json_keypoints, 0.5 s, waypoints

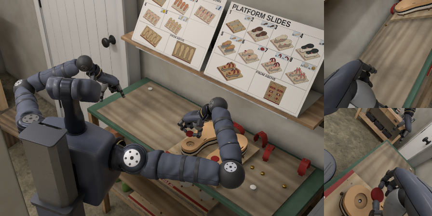R 399 -310 898, 4 5 -100, 21 98 6, 17, tips 17 25 107, 18 68 108, 6 45 64, -10 41 58, -21 41 52. L 492 110 922, 0 0 -100, -64 77 0, 63, tips 15 6 124, 15 -100 125, 6 -43 74, -10 -41 66, -22 -39 60. Base. Camera -837 -717 1991, 74 32 -59, 39 -92 -1
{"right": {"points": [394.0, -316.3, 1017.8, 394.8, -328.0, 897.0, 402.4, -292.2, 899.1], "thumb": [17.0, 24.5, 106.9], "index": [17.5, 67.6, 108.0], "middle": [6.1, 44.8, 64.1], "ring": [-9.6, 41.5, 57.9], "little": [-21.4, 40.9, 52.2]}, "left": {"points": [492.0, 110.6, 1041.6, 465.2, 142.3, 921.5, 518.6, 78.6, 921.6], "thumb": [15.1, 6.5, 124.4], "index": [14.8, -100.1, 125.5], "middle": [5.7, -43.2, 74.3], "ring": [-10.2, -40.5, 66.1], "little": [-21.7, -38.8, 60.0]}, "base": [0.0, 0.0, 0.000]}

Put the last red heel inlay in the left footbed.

{"right": {"points": [374.8, -321.7, 1003.6, 374.2, -331.9, 883.6, 377.0, -310.5, 883.6], "thumb": [17.5, 26.8, 105.2], "index": [18.2, 62.5, 106.3], "middle": [6.1, 44.4, 64.4], "ring": [-9.6, 41.6, 57.7], "little": [-21.1, 40.9, 52.2]}, "left": {"points": [492.1, 110.7, 1041.4, 465.3, 142.5, 921.4, 518.7, 78.6, 921.4], "thumb": [15.3, 6.5, 124.4], "index": [14.9, -100.1, 125.6], "middle": [6.2, -43.6, 73.7], "ring": [-10.2, -40.6, 65.8], "little": [-21.2, -38.8, 59.5]}, "base": [0.1, 0.0, 0.000]}
